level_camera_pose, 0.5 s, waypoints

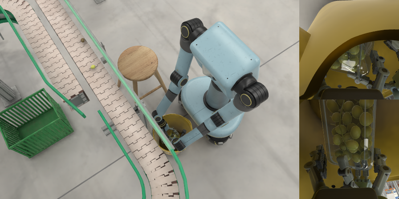R 37 1892 542, 39 80 -45, 89 -20 40, 100. L 57 1900 524, -16 91 37, -79 -35 51, 93. Camera 2064, -5 91 41, 100 6 0
R509973385539580455589480540100 L514975381484591537421465551093

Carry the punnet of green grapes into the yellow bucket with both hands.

R509979386528583451593490536088 L513980383476592533426461555084
